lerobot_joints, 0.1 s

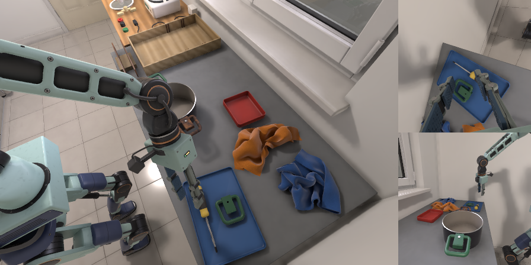R joints 38 24 24 109 -48 56 -14, 438 -276 171, -8 -48 -87, -50 78 -38, 47. Torso joints 328. Base. Camera 436 -413 680, 20 49 -85, 87 -49 -7
{"j1.pos": 37.8, "j2.pos": 24.3, "j3.pos": 23.9, "j4.pos": 108.9, "j5.pos": -48.3, "j6.pos": 56.4, "j7.pos": -14.5, "grip.pos": 34, "t1.pos": 328.4, "forward.pos": 0.0, "left.pos": 0.0, "turn_left.pos": 0.0}

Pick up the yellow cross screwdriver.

{"j1.pos": 34.1, "j2.pos": 28.6, "j3.pos": 25.0, "j4.pos": 110.1, "j5.pos": -59.0, "j6.pos": 60.5, "j7.pos": -24.2, "grip.pos": 34, "t1.pos": 328.9, "forward.pos": -0.2, "left.pos": 0.1, "turn_left.pos": 0.0}
